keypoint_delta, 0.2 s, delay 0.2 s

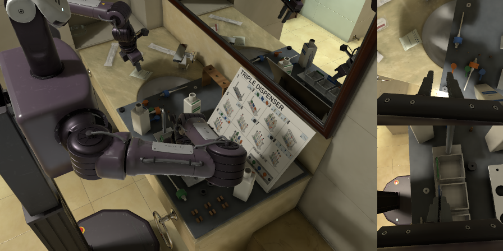R -50 990 788, -21 91 37, 87 0 50, 3. L -218 854 1143, 11 95 28, 58 17 -79, 27. Base. Camera 1080, 1 73 68, 100 -1 0

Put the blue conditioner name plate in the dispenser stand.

R500518500504500502496500497 L500500500500500500500500500 B500500500
